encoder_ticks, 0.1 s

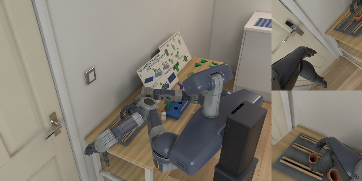R joints 27 72 -78 74 65 -55 38, 614 -23 839, -9 33 -94, 97 26 0, 53, tips 15 12 124, 24 81 125, 7 81 125, -10 40 66, -21 40 59. L joints -26 98 76 122 -67 -101 -91, 398 340 950, 0 0 -100, -100 0 0, 96, tips 15 12 123, 21 -106 124, 4 -106 125, -13 -107 122, -28 -104 102. Torso joints 467. Base. Camera -373 765 1891, 63 -55 -55, -69 -72 -5
2352,2871,1156,2894,2788,1425,2479,53,15,12,124,24,81,125,7,81,125,-10,40,66,-21,40,59,1752,3160,2913,3431,1291,904,1009,96,15,12,123,21,-106,124,4,-106,125,-13,-107,122,-28,-104,102,467,0,0,2048

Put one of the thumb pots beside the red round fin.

2354,2844,1145,2887,2769,1445,2473,53,15,12,124,24,81,125,7,81,125,-10,40,66,-21,40,59,1752,3160,2913,3430,1291,904,1009,96,15,12,123,21,-106,124,4,-106,125,-13,-107,122,-28,-104,102,467,0,0,2048
